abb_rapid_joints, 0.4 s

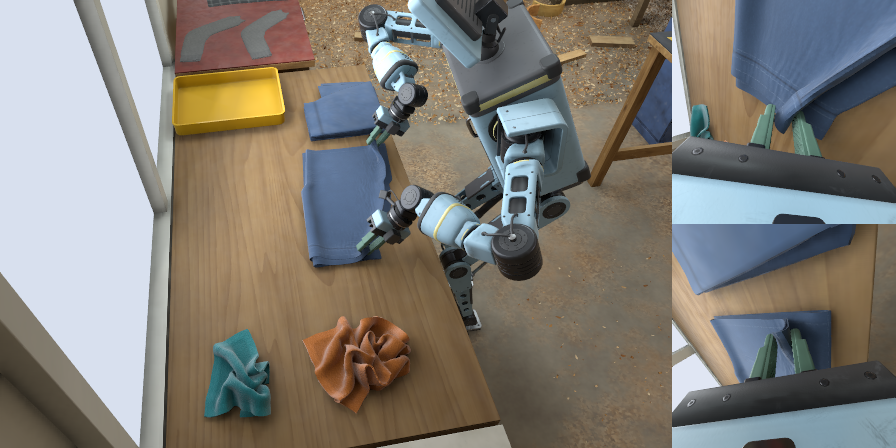R joints 119 30 -113 142 -141 88 24, 392 -102 38, 55 5 -83, -83 -6 -55, 20. L joints 108 77 -102 137 -151 67 -5, 464 344 39, 64 10 -76, -75 -12 -65, 24. Torso joints 378. Base. Camera 604 1267 1198, -4 -66 -75, -100 6 0
T_ROB_R: MoveAbsJ [119.0,30.0,-113.3,141.6,-140.5,88.2,24.4], vmax, fine, tool0;
T_ROB_R: g_MoveTo 20.1;
T_ROB_L: MoveAbsJ [107.8,77.4,-102.5,136.6,-150.9,66.9,-5.3], vmax, fine, tool0;
T_ROB_L: g_MoveTo 24.4;
Set_torso [377.7];
Set_base [0.0,0.0,0.0];

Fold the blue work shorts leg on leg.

T_ROB_R: MoveAbsJ [119.5,30.8,-109.5,142.1,-128.3,86.4,21.9], vmax, fine, tool0;
T_ROB_R: g_MoveTo 37.1;
T_ROB_L: MoveAbsJ [109.5,78.7,-100.9,138.4,-139.6,69.7,-9.5], vmax, fine, tool0;
T_ROB_L: g_MoveTo 37.4;
